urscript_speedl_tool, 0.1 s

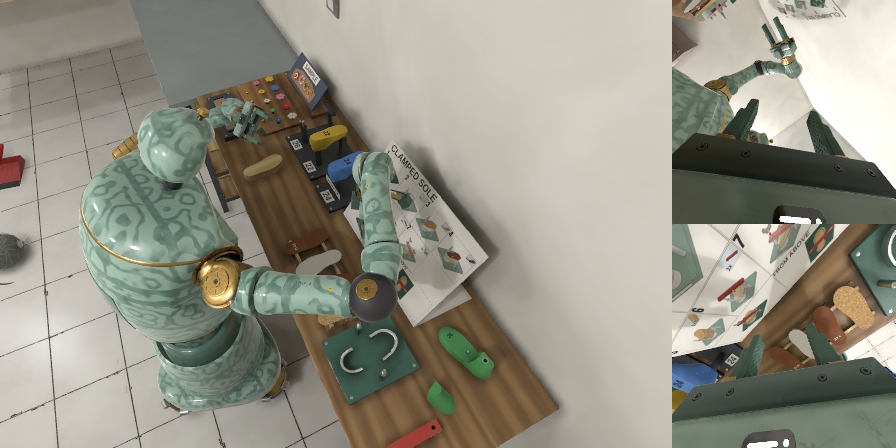R 83 876 605, 1 100 0, -12 0 -99, 60. L -218 845 924, 60 -29 -75, 43 -66 61, 68. Base. Camera 1059, 0 82 57, 100 0 0

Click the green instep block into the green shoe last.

speedl(in_tool([0.000, 0.000, 0.000, 0.00, 0.00, 0.00]), a=5) # right
rq_move(116) # right
speedl(in_tool([0.000, 0.000, 0.000, 0.00, 0.00, 0.00]), a=5) # left
rq_move(96) # left
set_base([-0.025, -0.233, -0.10])
